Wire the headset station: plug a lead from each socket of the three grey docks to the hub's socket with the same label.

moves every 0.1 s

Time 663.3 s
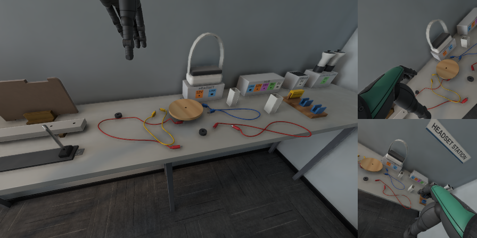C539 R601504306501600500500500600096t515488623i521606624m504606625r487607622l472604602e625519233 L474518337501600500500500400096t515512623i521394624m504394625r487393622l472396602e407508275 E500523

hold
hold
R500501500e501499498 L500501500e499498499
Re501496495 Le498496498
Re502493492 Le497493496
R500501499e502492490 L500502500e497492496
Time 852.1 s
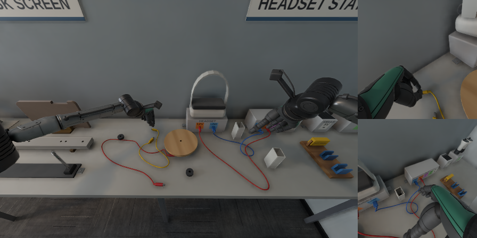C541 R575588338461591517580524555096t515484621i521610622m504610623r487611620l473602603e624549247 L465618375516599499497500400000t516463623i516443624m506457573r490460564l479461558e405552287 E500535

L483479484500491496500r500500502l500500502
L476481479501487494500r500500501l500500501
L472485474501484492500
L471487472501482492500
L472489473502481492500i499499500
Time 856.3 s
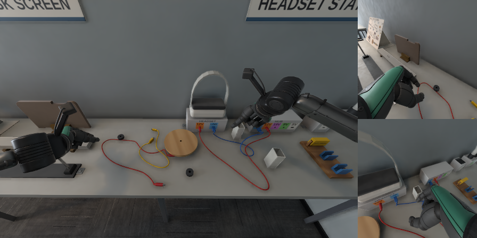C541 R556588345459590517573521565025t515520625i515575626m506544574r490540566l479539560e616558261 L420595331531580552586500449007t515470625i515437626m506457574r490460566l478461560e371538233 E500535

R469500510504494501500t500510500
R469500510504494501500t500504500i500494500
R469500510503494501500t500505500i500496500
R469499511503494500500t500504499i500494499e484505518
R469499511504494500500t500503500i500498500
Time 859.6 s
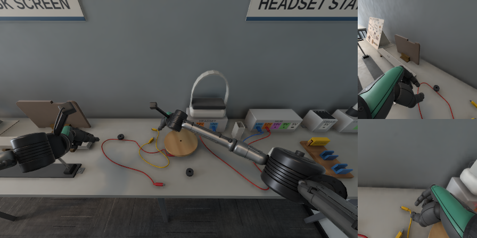C541 R478618372448584515529500596009t515530625i516563626m506544574r490540566l479539560e564576288 L420595331531580552586500449007t515470625i515437626m506457574r490460566l478461560e371538232 E500535

R493504503
R486506506
R482509509501501500500
R483511508
R488513505
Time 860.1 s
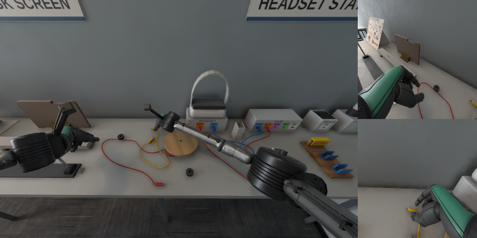C541 R471623375448584516529500596009t515530625i516563626m506544574r490540566l479539560e555576288 L420595331531580552586500449007t515470625i515437626m506457574r490460566l478461560e371538232 E500535

R495513502
R498513500
R500510500
R500506500
hold
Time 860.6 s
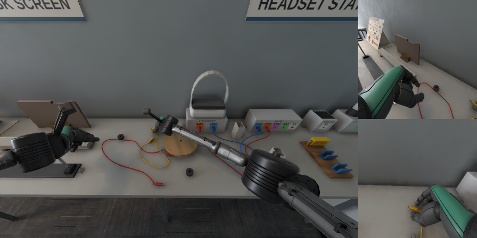C541 R470627376448584516529500596008t516531625i516563626m506544574r490540566l479539560e552577288 L420595331531580552586500449007t515470625i515437626m506457574r490460566l478461560e371538233 E500535

hold
R500503500
Rt499499499i499500499
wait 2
R501501500t498499500
R501500500t499503501i500497501
hold
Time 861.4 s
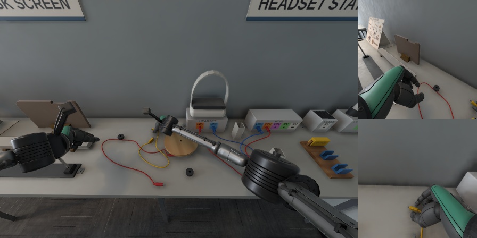C541 R470627376448584517529500596009t516530624i515563625m506544574r490540566l479539560e552577288 L420595331531580552586500449007t515470625i515437626m506457574r490460566l478461560e371538232 E500535

Rt499504500i500496500
Rt500506500i501494500
Rt500503499i501496499 L500500500
Rt500509497i502491497m500500498r500500498l500501499
Rt500515495i502486495m500500497r500500497l500500497
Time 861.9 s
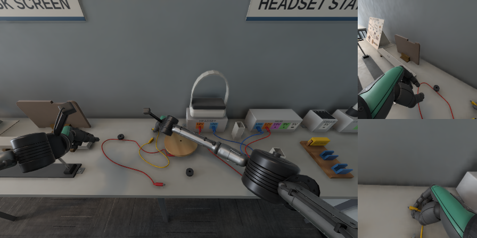C541 R470627375448584516530500596000t516536624i517556625m506544574r490540566l479539559e552577288 L420595331531580552586500449007t515470625i515437626m506457574r490460566l478461560e371538232 E500535

R500500500t500514496l501500497
R500498500t500508498i501493498m500500497r500500497l501500497
R500496500t500505498i501494498m500500497r500500497
R500489500m500500497l500500498
R500481500i501494498m500500497r500500497l500500498e505492505
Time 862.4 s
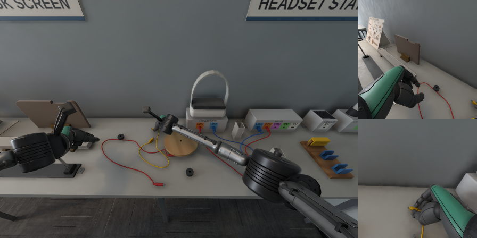C541 R470625375448584516530500595000t516536624i516555625m506544569r490540561l479539555e552577288 L420595331531580552586500449007t515470625i515437626m506457574r490460566l478461560e371538232 E500535

R500477500m500500497l500501498
R500479500
R500486500m500500497r500501498l500501499
R500493500
hold
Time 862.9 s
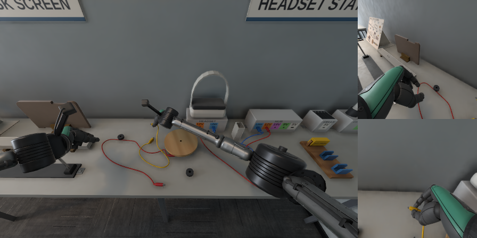C541 R470618376448584517530500595000t516536624i516555625m506544565r490541558l478541553e554574289 L420595331531580552586500449007t515470625i515437626m506457574r490460566l478461560e371538232 E500535

Rr500502499l500501499
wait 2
R501495494498501500500 L510504503t500501500i500499500
R502490486497503501500 L521509508
R505481475495505502500 L535515513500501500500
R508476465493507503500t501507499 L544518516e514525549
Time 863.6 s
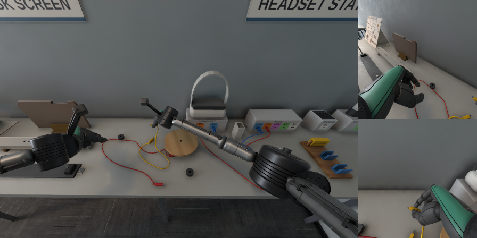C541 R471614370447584515533503594000t516536624i516555625m506544565r490543557l478541552e558575289 L427599334531580552586500448008t515470625i515436626m506457574r490460566l478461560e373543241 E500535

R511472458490508504500t501509498i501492497m500500499e523502497 L550521517500501500500e520526554
R514475456489510505500t501510497i501490496r499500499e523503495 L551520518e525525553
R518480456488511506500t501511496i502489496l500500499e522506492 L550521518500501500500e529526549
R522485457487512507500t501512496i502488496m500501499e522509489 L548521517e532525543
R525488459486513508500t501513496i502487495r500501499e523510488 L539525513500501500500e529522533
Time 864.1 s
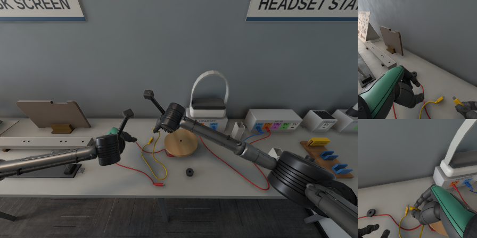C541 R479603349442580511548523585000t516537624i516555625m506545564r489542556l478542551e569578285 L452609343532580551585499447009t515471625i515436626m506457574r490460566l478461560e385556266 E500535

R527489462486513508500 L528526510
R529491466486513508500t502512496i502488495 L514524505
R531492471487513509500t502511496i502490496 L504518501
R535494476488513510500t501510497i501491497 L499510499
R538496480488513510500t501509497
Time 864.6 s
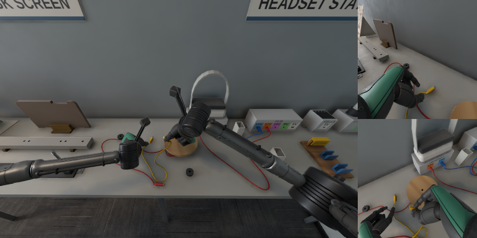C541 R493598333432572509560548565000t516537624i516555625m506546563r490543556l478541551e582583277 L459620345532580551585500447009t515471625i515436626m506457574r490460566l478461560e392562271 E500535

R541498485488513511500e533503475 L500500500
R542499489488513511500i502491496
R542499491489512511500t501508498i501492497
R539499492490511510500t501507498i501493497
R529499493493509508500i501492497
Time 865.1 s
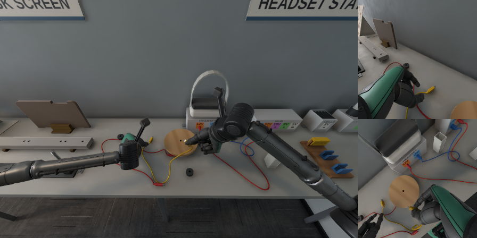C541 R511597327422562512560567543000t516537624i516555625m506546563r490543556l478541551e597584263 L459620345532580551585500447009t515471625i515436626m506457574r490460566l478461560e392562271 E500535

R519499496496506505500t501505498i501495498m500499500
R509500498498503502500t501504499i501496499m500499501r500499501l501500501
Rm500499502r500499502l501499502
Rt501506498i501495498
hold
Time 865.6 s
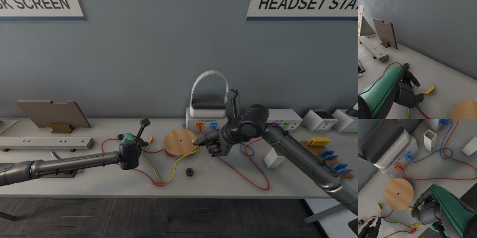C541 R518597326420558515559573534000t516536624i517555625m506544565r490542558l478541552e601583259 L459620345532580551585500447009t515471625i515436626m506457574r490460566l478461560e392562271 E500535

Ri500494498
hold
Ri501493498
Rt500506499l500501500
hold
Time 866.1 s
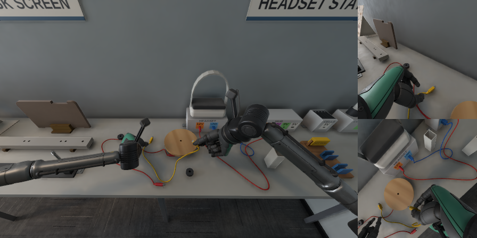C541 R518597326420558515559573535000t516536624i516555625m506544565r490542558l478541553e601583259 L459620345532580551585500447009t515471625i515436626m506457574r490460566l478461560e392562271 E500535

Rt501507498m500500499r500500499
hold
Rt501505498i501495498m501500500 L501499500500499500500
Rm500500501r500500501l501499500 L501499499500497500500
Rm500500502l501499501 L503499498500493500500
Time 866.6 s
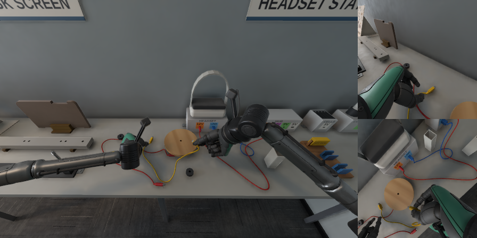C541 R518597326420558515559573535000t516536624i517555625m507544565r490542558l478541553e601583259 L459619345532580551586500448009t515471625i515436626m506457574r490460566l478461560e392562272 E500535

Rt501506498m500500501 L505500497500488500500
Rt501507498i501494498 L507500496500485500500
Rm500500499r500500499l500501499 L508500496500484501500
L507500497500486501500e520508513
L505499498500490500500
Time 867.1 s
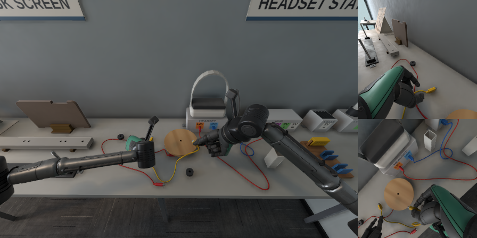C541 R518597326420558515559573535000t516537624i517555625m507544565r490542558l478541553e601583259 L462620344519580557595500469009t515471625i515436626m506457574r490460566l478461560e401567277 E500535

L502499499500494500500
hold
hold
hold
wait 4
L501501503
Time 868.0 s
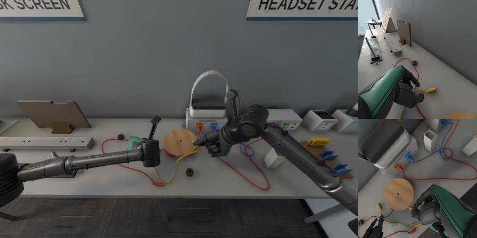C541 R518597326420558515559573535000t516537624i517555625m507544565r490542558l478541552e601583259 L462620344516580558597500474009t515471625i515436626m506457574r490460566l478461560e403568279 E500535

L502503508
L505506516
L506509521500499500500
L506512520
L505513515
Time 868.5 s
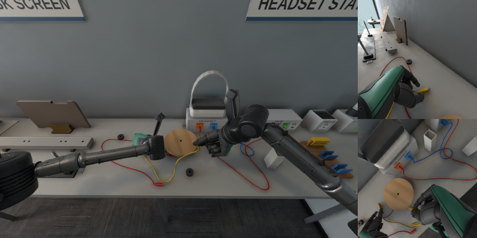C541 R518597326420558515559573534000t516537624i517555625m507544565r490542558l478541552e601583259 L465624352515580558597500475009t515471625i515436626m506457574r490460566l478461560e408570281 E500535

L502514508
L501513503
L500511500
L500507500
hold
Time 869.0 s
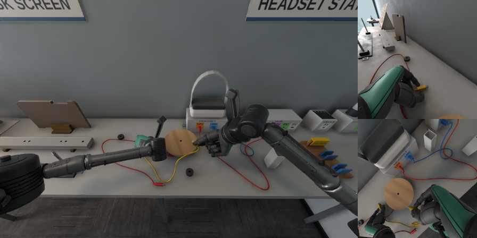C541 R518597326420558515559573535000t516537624i517555625m507544565r490542558l478541552e601583259 L465629354515580559597500475008t516470625i515436626m506457574r490460566l478461560e411572282 E500535

hold
Lt498501500i499499500
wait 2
L500501500
L500499500t498497500i500502500
Lt499495500i501505500
Lt499494500
Lt499494500i500505500
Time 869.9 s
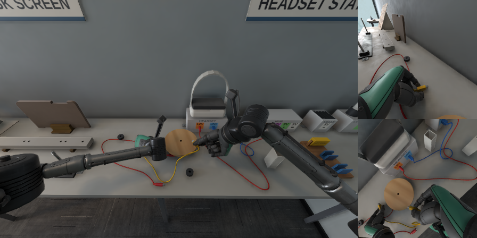C541 R518597326420558515559573535000t516537624i517555625m507544565r490542558l478541552e601583259 L465628354515580558597500475003t516467625i516440626m506457574r490460566l478461560e411572281 E500535

Lt500496499i500504499
Lt500489496i501511496m500500498r500500498l501500498
Lt501486495i502513495m500500497r500500497
Lt501490497i502509497m500500497l501499497
L500499499m500500497r500500497
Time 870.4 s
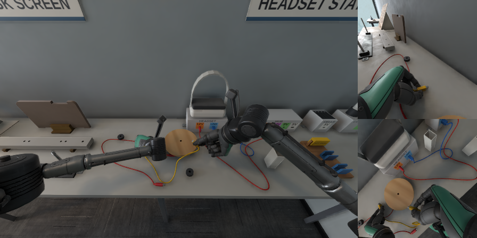C541 R518597326420558515559573535000t516537624i517555625m507544565r490542558l478541552e601583259 L465628354515580558597500475000t515463624i516444625m506457572r490460563l479461557e411572281 E500535

L500496499t501490497i502510497m500500497r500500497l501500497
Rt502506499m500500499 L500492500m500500497l500500498
L500485500i501511496m500500497r500500497l500500498
L500479500t501489496m500500497l500500498
L500478500m500500497r500499497l500499498
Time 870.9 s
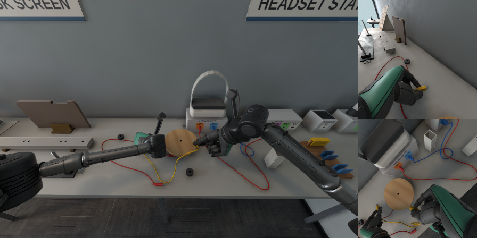C541 R518597326420558515559573535000t517536624i517555625m507545564r490542558l478541552e601583259 L465624354515580558597500475000t515463624i516444625m506456568r490460560l479460554e409571282 E500535

L500482500
L500489500t502488496i502511496m500500497r500499498l500499498
Li502512496
Ri500495498m500500501 Lt502487496m500499498r499499499l500499499
Rt500505498r500500501 Li502513495l500499499
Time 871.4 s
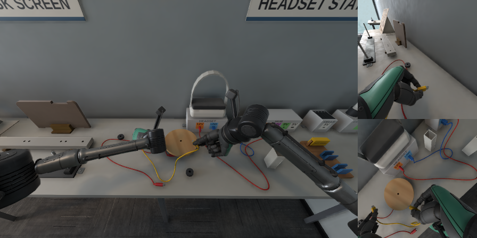C541 R518597326420558515559573535000t517536625i517555625m507544564r490542558l478541552e601583259 L465618354515580558597500475000t515463624i516444625m506456564r490459557l478459551e409569282 E500535

Rl500499501 Lm500499499r499499499
Rm500500501 Li502512495r500499499
Rt501506498i501494498
R501498500t501507498m500500499r500500499l501500499 L500498499
R502496500499501502500m500500499l501501499 L500494498500500499500
